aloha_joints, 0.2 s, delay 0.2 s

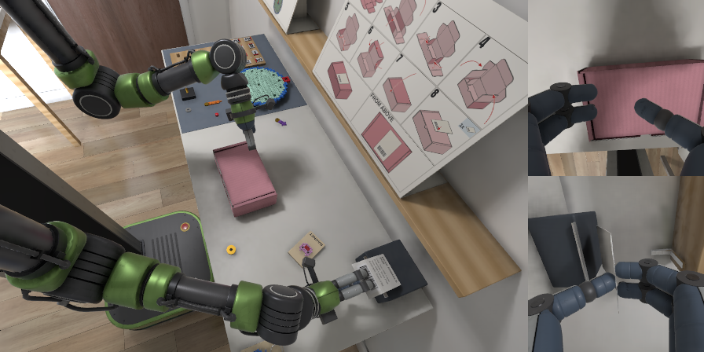R joints 30 -3 92 26 -53 -39, 611 -400 130, 99 1 -11, 11 0 99, 0, tips 0 -8 130, 12 7 130, -12 7 130. L joints -14 2 109 39 -95 102, 485 50 141, 17 -2 -99, -14 -99 0, 35, tips 0 27 129, 12 -26 130, -12 -26 131. Torso joints 682. Base. Camera 346 -415 723, 20 49 -85, 95 -32 3
[-0.248, 0.043, 1.905, 0.677, -1.659, 1.784, 0.28, 0.000, 0.027, 0.129, 0.012, -0.026, 0.130, -0.012, -0.026, 0.131, 0.520, -0.046, 1.605, 0.455, -0.917, -0.686, 0.00, 0.000, -0.008, 0.130, 0.012, 0.007, 0.130, -0.012, 0.007, 0.130, 0.682, 0.000, 0.000, 0.000]

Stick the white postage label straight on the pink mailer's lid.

[-0.248, 0.042, 1.907, 0.677, -1.659, 1.784, 0.28, 0.000, 0.027, 0.129, 0.012, -0.026, 0.130, -0.012, -0.025, 0.131, 0.484, -0.096, 1.670, 0.429, -0.911, -0.639, 0.00, 0.000, -0.008, 0.129, 0.012, 0.007, 0.130, -0.012, 0.007, 0.131, 0.682, 0.000, 0.000, 0.000]
